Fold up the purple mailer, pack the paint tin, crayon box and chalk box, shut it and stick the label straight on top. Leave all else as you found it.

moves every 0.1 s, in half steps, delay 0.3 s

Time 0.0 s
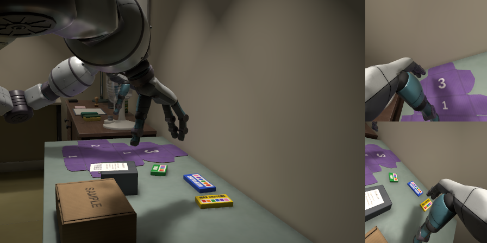C510 R482550468500600499574500567119t521486652i530630654m506630655e453478336 L444553610500600500426500432119t522514652i530370654m506370654e324554604

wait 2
R500502500 L500502500
Re504498501 Le494494498
Re506496500 L500502500e493490495
Re506494500 Le491486495
Re506496500 Le491488495
R500502500e506494500 L500502500e490484494
Re508494501 Le488482493
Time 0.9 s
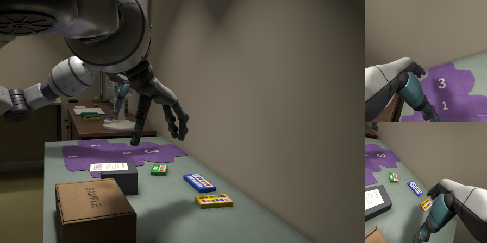C510 R482550468500600499574500567119t521486652i530630654m506630655e454478336 L444554610500600500426500432119t522514652i530370654m506370654e323553603

Re508494501 Le488480493
Re506494500 Le488480493
Re506494500 Le488478491
Re506490500 Le488478491
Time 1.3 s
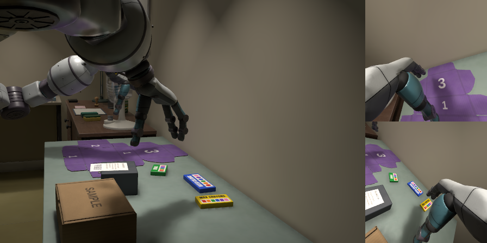C510 R482550468500600499574500567119t521486652i530630654m506630655e456476336 L444554610500600500426500432119t522514652i530370654m506370654e321549602

Re506486502 Le488478491
Re505482504 Le490480492
R500500500e503478503 L500500500e491480495
Re503478503 L500500500e491484495
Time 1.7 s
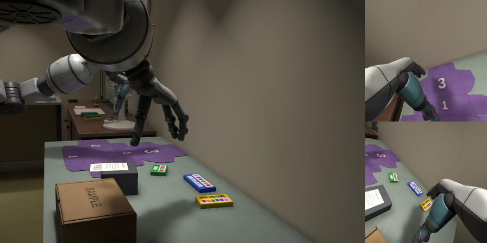C510 R482550468500600499574500567119t521486652i530630654m506630655e457474336 L445554610500600500426500432119t522514652i530370654m506370654e318544600

R500498500e503480503 L499498502e493486495
Re501484503 Le495490496
L500498500
hold
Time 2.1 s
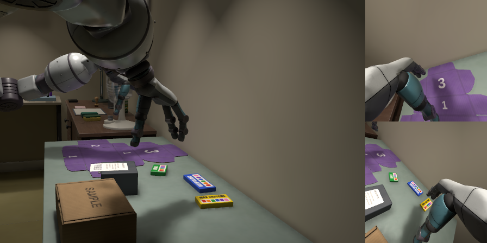C510 R482550468500600499574500567119t521486652i530630654m506630655e458469337 L444554610500600500426500432119t522514652i530370654m506370654e317540598

hold
hold
hold
L501498498
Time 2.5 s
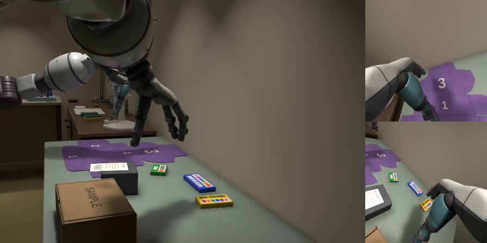C510 R482550468500600499574500567119t521486652i530630654m506630655e458468337 L444554610500600500426500432119t522514652i530370654m506370654e317540598

L501500496 B500502500
L503500497 B500503500
L503500497 B500503500
L506498496 B500504500
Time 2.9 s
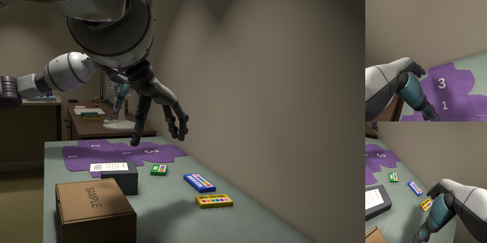C510 R482550468500600499574500567119t521486652i530630654m506630655e458468338 L445553610500600500426500432119t522514652i530370654m506370654e317540598

L507500492 B500505500
L508500490 B500506500
L508500490 B500507500
L511498489 B500508500
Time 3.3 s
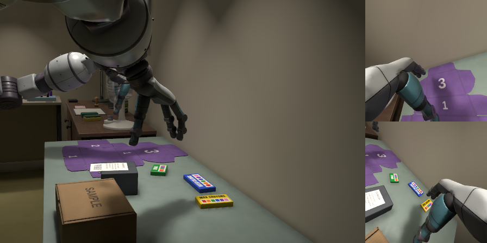C510 R481550469500600499574500567119t521486652i530630654m506630655e456468339 L445553610500600500426500432119t522514652i530370654m506370654e317540599

L511500489 B499508500
L511500487 B499509500
L512500485 B500509500
L514500486 B500510499
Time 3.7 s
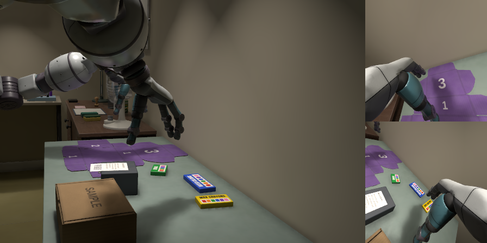C510 R479550472500600499574500567119t521486652i530630654m506630655e454468341 L444553610500600500426500432119t522514652i530370654m506370654e317540601

L516502487 B500511500
L517500485 B500512500
L515498484 B500513500
L516498481 B499513499
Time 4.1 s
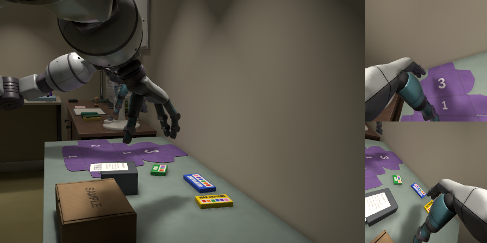C510 R476550475500600499574500567119t521486652i530630654m506630655e451468344 L445554610500600500426500432119t522514652i530370654m506370654e317541603

L519498479 B499513500
L519498479 B500514500
R500500500 L521500480e519496495 B500515500
L521502480e521496495 B500515500
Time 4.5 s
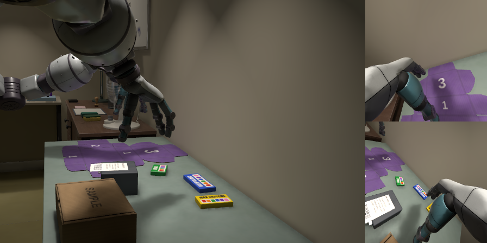C510 R472550479500600499574500567119t521486652i530630654m506630655e447468348 L444553610500600500426500433119t522514652i530370654m506370654e318541605

L519500479e522498493 B499515500
L519500478 B499516500
L522498476 B500517499
L522500476 B500517499
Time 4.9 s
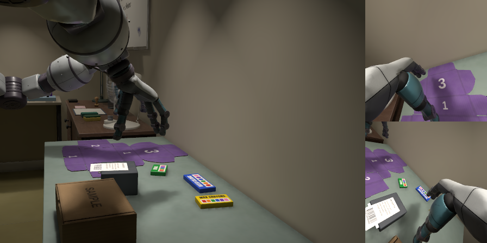C510 R467550483500600499574501567119t521486652i530630654m506630655e443468353 L444554610500600500426500432119t522514652i530370654m506370654e318541609

L523502479 B500517500
L524500477 B499517500
L523498475 B499517500
L521498474 B500517500
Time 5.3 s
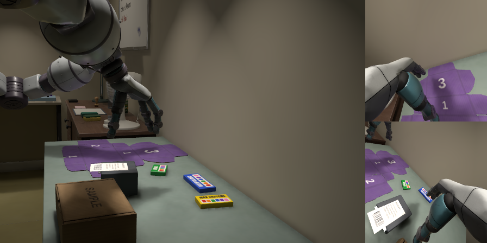C510 R462550488500600499574500567119t521486652i530630654m506630655e437468358 L444554610500600500426500432119t522514652i530370654m506370654e318541612

L523500475 B500517500
L524502477 B500518500
L525502475 B499518500
L523498475e525494490 B499518499
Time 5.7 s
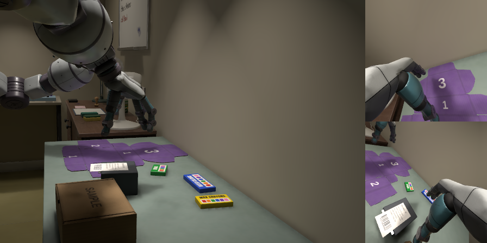C510 R457550493500600499574500567119t521486652i530630654m506630655e432468363 L444553610500600500426500433119t522514652i530370654m506370654e319541614

L523498475e523492490 B499517499
L523498475e524496488 B500517500
L525500475500498500500e525498486 B500517500
L524504477 B500517500
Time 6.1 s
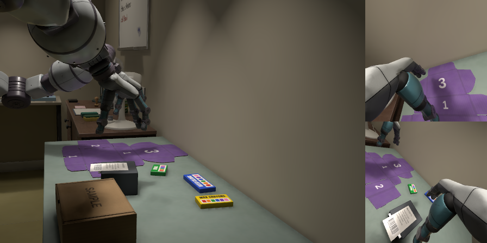C510 R452550499500600499574500567119t521486652i530630654m506630655e427468368 L444553610500600500426500433119t522514652i530370654m506370654e319541617

L524498477 B500517500
L519500478 B499517500
L520500476 B499517500
L520500476 B500516500
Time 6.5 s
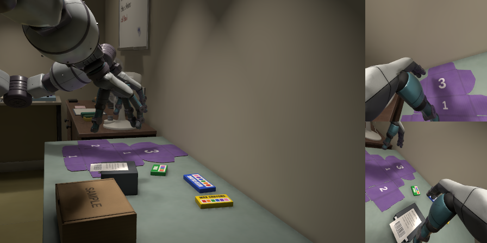C510 R447550504500600499574500567119t521486652i530630654m506630655e422468374 L444553611500600500427500432119t522514652i530370654m506370654e320540620

L521500478 B500515499
L521502478 B500515499
L521500480 B499515500
L518498481 B499514500
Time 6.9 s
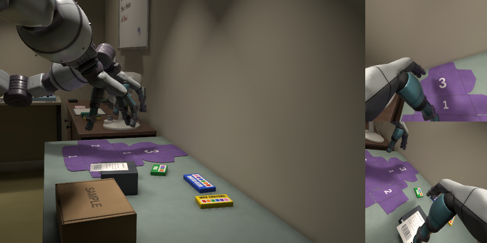C510 R442549509500600499574500567119t521486652i530630654m506630655e417468379 L444553610500600500427500432119t522514652i530370654m506370654e320540621

L516498481 B500514500
L516500481 B500513500
L517502483e514492492 B500512500
L517502483 B500512500
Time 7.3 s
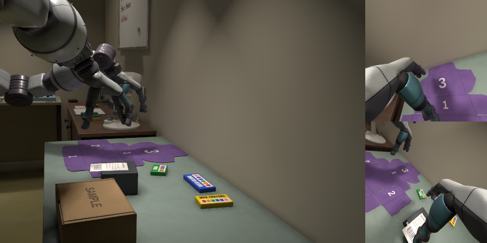C510 R438549513500600499574500567119t521486652i530630654m506630655e412468383 L444553610500600500427500432119t522514652i530370654m506370654e320539623

L515498484 B500512500
L512500485 B499511500
L513498488 B499510500
L514500486 B500509500
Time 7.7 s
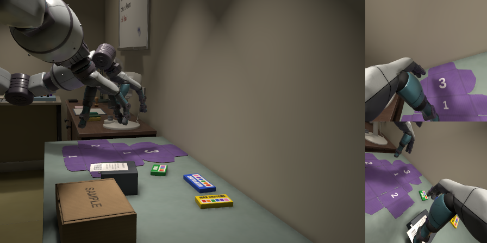C510 R434550517500600499574500567119t521486652i530630654m506630655e409468387 L444554611500600500427500432119t522514652i530370654m506370654e320538624

L511500487 B500508499
L511502489 B500507499
L510500491 B500507500
L507500492 B500506500
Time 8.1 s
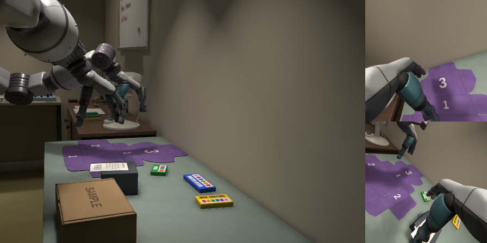C510 R431550520500600499574500567119t521486652i530630654m506630655e406468390 L444553611500600500426500432119t522514652i530370654m506370654e319538625

L505500493 B500505500
L505500493 B500504500
L507500494 B500504500
hold
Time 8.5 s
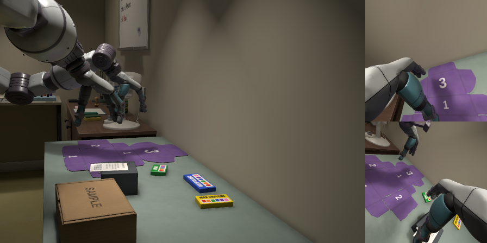C510 R430550522500600499574500567119t521486652i530630654m506630655e404468392 L444553611500600500426500432119t522514652i530370654m506370654e319537626

L501500498
L501500498 B500501500
hold
hold
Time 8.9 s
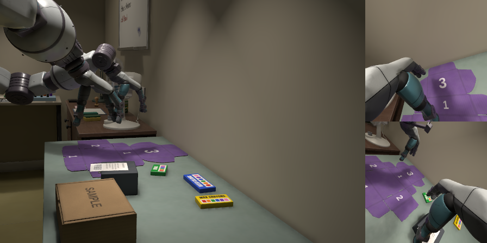C510 R429550523500600499574500567119t521486652i530630654m506630655e403468392 L444553611500600500426500432119t522514652i530370654m506370654e320537626

hold
hold
R503500499
R503502497
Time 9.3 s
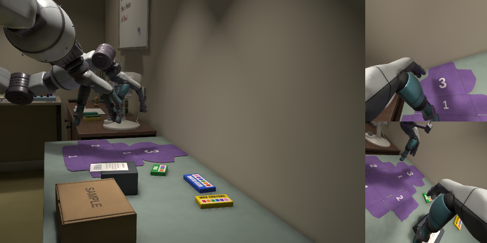C510 R429550523500600499574500567119t521486652i530630654m506630655e403468392 L444553611500600500426500432119t522514652i530370654m506370654e319537626

R506502496
R509504493499498502500
R512504492
R514506491498498499500e495520490
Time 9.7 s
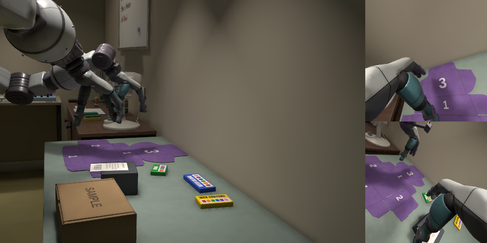C510 R430550522500600499574500567119t521486652i530630654m506630655e403469392 L444553611500600500426500432119t522514652i530370654m506370654e319537626

R514506491498498499500e495526490
R514508491499496502500e494526489
R516510491499496502500e495532492
R518512492499494502500e495534492
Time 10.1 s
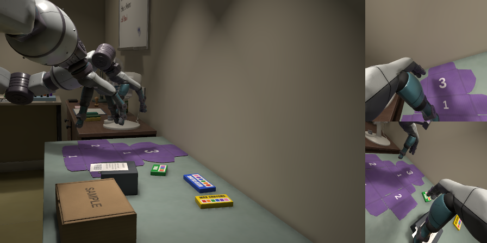C510 R432551520500600498573501568119t521486652i530630654m506630655e402473390 L444553611500600500426500432119t522514652i530370654m506370654e319537626

R515514495499494504500
R516512498499492502500
R513518499499490502500e502542501
R514514503499490502500e498554499
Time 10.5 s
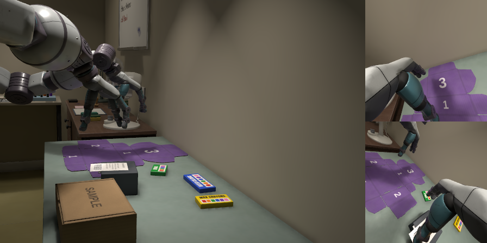C510 R436553519497600498570503571119t521486652i530630654m506630655e401481388 L444553611500600500426500432119t522514652i530370654m506370654e319536626

R512518509500488504500e502556505 Le504504501
R511516515501486503500e507544509
R511516521501482503500e509552514
R507522526501480503500e512556520
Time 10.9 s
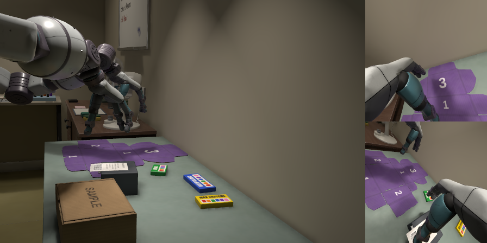C510 R438557519495600497565505576119t521486652i530630654m506630655e401490388 L444554611500600500426500432119t522514652i530370654m506370654e319538626

R506518528501482503500e513548522
R503518531501482503500e516542525
R501514535502480501500e517538528
R500512539503478499500e518536531
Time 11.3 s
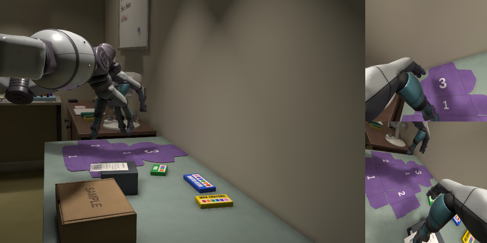C510 R440561525494600497553506584119t521486652i530630654m506630655e403501392 L444553611500600500426500432119t522514652i530370654m506370654e319537626

R499508542503478499500e519534533
R498508544503478499500e520532536
R498506544503478499500e520526536
R496506543503480499500e520522538
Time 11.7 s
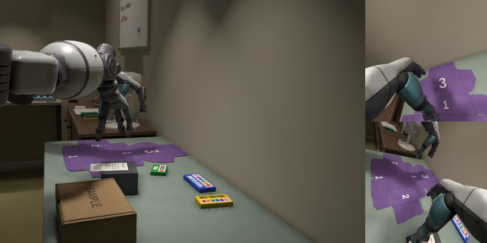C510 R440563533494600497539505592119t521486652i530630654m506630655e407509399 L444553611500600500426500432119t522514652i530370654m506370654e320537626

R495502545503480499500e522516538
R496500543503480497500e519518535
R495498541503480497500e519514535
R494498538503482497500e517508533
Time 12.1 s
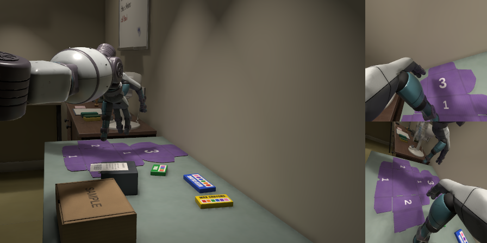C510 R439564543495600498524503597119t521486652i530630654m506630655e412514407 L444553611500600500426500432119t522514652i530370654m506370654e319537626

R495498535501484496500e516506530
R497498531501486496500e514504529
R498496527501488496500e512502524
R498496523501490498500e511502521
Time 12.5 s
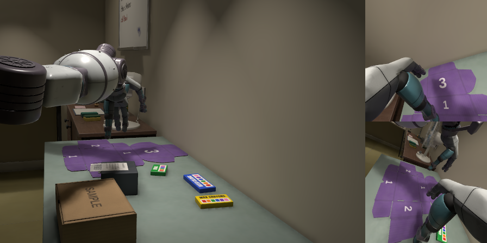C510 R438564551498600499510501599119t521486652i530630654m506630655e416516414 L444553611500600500426500432119t522514652i530370654m506370654e320537626

R495498519501492498500e509502516
R497498514501494498500e506500511
R499498508500496500500
hold
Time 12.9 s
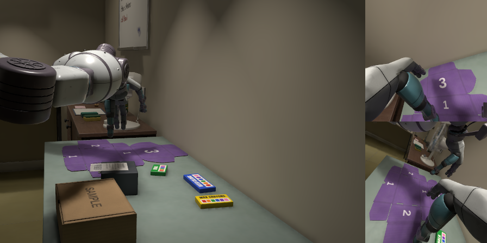C510 R437563556500600500502500600119t521486652i530630654m506630655e418517419 L444554611500600500426500432119t522514652i530370654m506370654e319537626

hold
hold
Lm500501500
Li498500500m500518500
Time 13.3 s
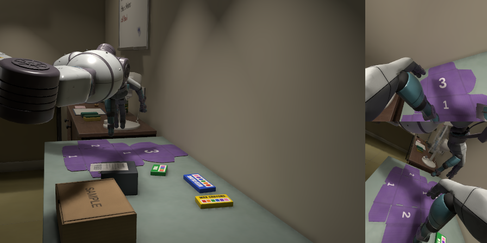C510 R437563557500600500500500600119t521486652i530630654m506630655e419517421 L444553611500600500426500432119t522514652i530370654m506370654e320537626

Li495500500m500550485
Li493500499m502567457
Li494500499m503554442
Lm503526455
hold
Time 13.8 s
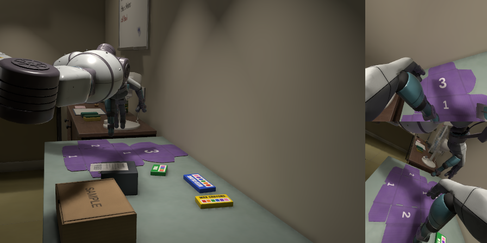C510 R437563557500600500500500600119t521486652i530630654m506630655e419517421 L444553611500600500426500432098t522514652i525371653m506419639e320537626

Lm500502493
hold
Rm500499500
Ri498500500m500485501
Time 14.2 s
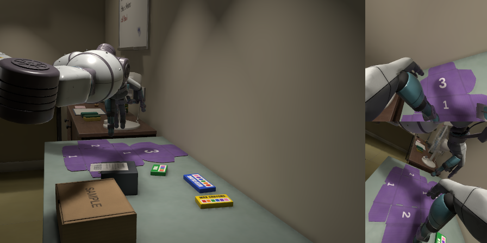C510 R437563557500600500500500600119t521486652i530630654m506630655e419517420 L444553611500600500426500432085t522514652i522371653m509446594e320537626

Ri495500500m500447484
Ri493500499m502430455
Ri494500499m503444446
Rm502476459
Rm501494482
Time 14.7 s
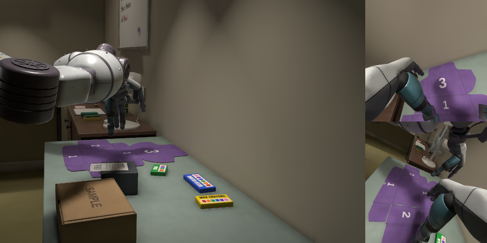C510 R437563557500600500500500600105t521486652i527629653m505594648e419517420 L444553611500600500426500432085t522514652i522371653m508446593e320537626

Rm500498492
Rm500500494
hold
hold
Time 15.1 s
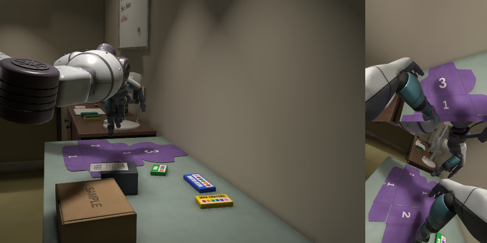C510 R437563557500600500500500600085t521486652i522629653m508554598e419517420 L444553611500600500426500432085t522514652i522371653m508446593e320537626

hold
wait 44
R489514517500498500500 L506512517500504500500t500499500i500505501
R478530539 L512524537499508502500t500496501i500511502
R468548560500498500500 L519540561497512503500t500493502i500514502
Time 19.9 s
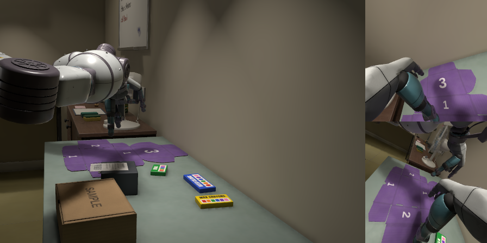C510 R437563557500600500500500600085t521486652i522629653m508555593e419517420 L444553611500600500426500432085t522514652i522371653m508446593e320537626

R463556574503496499500 L525546574497516503500t500491501i500513501
R458566576 L526552581497518503500t499489500i499512500
R461570568501496498500 L528552582497518501500t499489500i499511500
R475570548500494500500e497538546 L528552582499518502500t500490500i500511494e502484505
